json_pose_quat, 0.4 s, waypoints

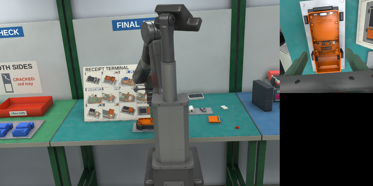R 402 105 99, 0 0 -100, 100 0 0, 84. Base. Camera -1209 3 840, 93 10 -36, 7 -99 -7
{"arm": {"position": [0.402, 0.105, 0.099], "rotation": [0.001, 0.706, 0.709, -0.001], "gripper": 0.084}, "base": [0.000, 0.000, 0.000]}

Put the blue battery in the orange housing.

{"arm": {"position": [0.403, 0.105, 0.099], "rotation": [0.006, 0.703, 0.712, -0.002]}, "base": [0.017, -0.056, 0.003]}
